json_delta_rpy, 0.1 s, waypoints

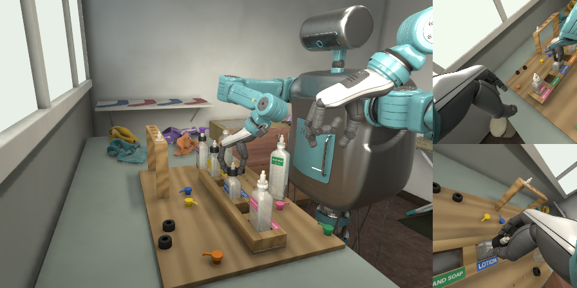R 442 23 138, 1 1 -100, 71 -70 0, 25, tips 14 23 124, 24 63 126, 6 63 125. L 386 347 312, -6 -20 -98, -95 30 0, 25, tips 15 -19 124, 15 -74 125, 7 -44 74. Base. Camera 749 745 447, -32 -90 -28, -94 33 2

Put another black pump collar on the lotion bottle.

{"right": {"position": {"x": -1.0, "y": 0.2, "z": -2.0}, "rotation": {"roll": -0.5, "pitch": 0.2, "yaw": -15.2}, "grip": 0.12, "thumb": {"thumb_x": 3.8, "thumb_y": 21.0, "thumb_z": -5.0}, "index": {"index_x": -2.0, "index_y": -13.0, "index_z": -4.1}, "middle": {"middle_x": -0.1, "middle_y": -6.2, "middle_z": -2.2}}, "left": {"position": {"x": 0.4, "y": -0.3, "z": -0.2}, "rotation": {"roll": -0.5, "pitch": 0.2, "yaw": -0.6}, "thumb": {"thumb_x": -0.2, "thumb_y": 0.2, "thumb_z": 0.0}, "index": {"index_x": -0.2, "index_y": 0.2, "index_z": -0.3}, "middle": {"middle_x": 0.0, "middle_y": -0.1, "middle_z": -0.5}}, "base": {"forward": -0.2, "left": -0.6, "turn_left": 0.0}}
